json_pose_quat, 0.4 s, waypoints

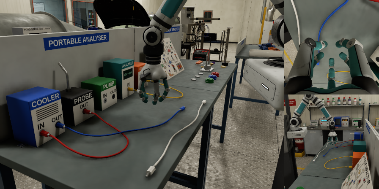R 506 -92 108, 1 -7 -100, 37 -93 7, 49, tips 0 -32 147, 31 -10 146, 19 26 146, -19 26 147, -30 -10 147. Base. Camera 404 775 419, 16 -93 -32, -99 -17 0
{"arm": {"position": [0.506, -0.092, 0.108], "rotation": [0.035, 0.981, 0.189, -0.002], "gripper": 0.049, "thumb": [0.000, -0.032, 0.147], "index": [0.031, -0.010, 0.146], "middle": [0.019, 0.026, 0.146], "ring": [-0.019, 0.026, 0.147], "little": [-0.030, -0.010, 0.147]}, "base": [0.000, 0.000, 0.000]}

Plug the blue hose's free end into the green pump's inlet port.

{"arm": {"position": [0.397, -0.191, 0.073], "rotation": [0.001, 0.999, -0.040, -0.001], "index": [0.030, -0.010, 0.146], "middle": [0.019, 0.027, 0.147]}}
